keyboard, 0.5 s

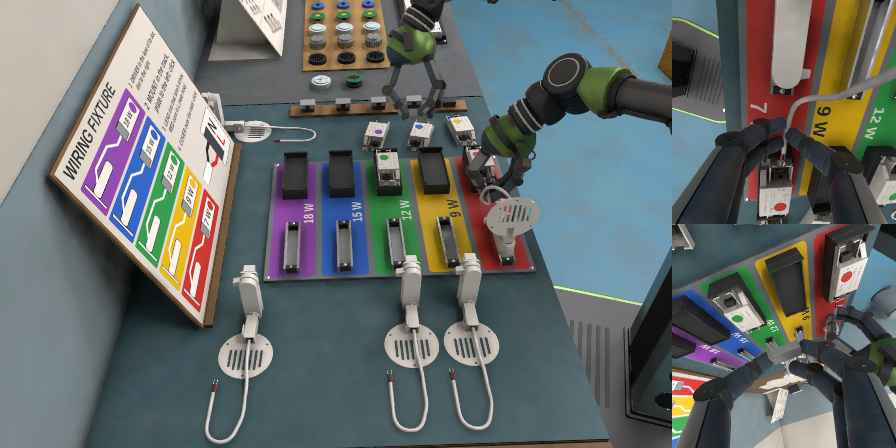R 126 615 947, 5 77 -64, 97 -20 -16, 20, tips 0 -20 145, 12 24 147, -12 12 144. L 256 715 834, -14 99 -1, -99 -14 -2, 0, tips 0 10 145, 12 -5 147, -12 -6 147. Base. Camera 764, -2 69 73, 100 3 0

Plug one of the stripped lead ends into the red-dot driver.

R> x15 L> a1 f3 w15
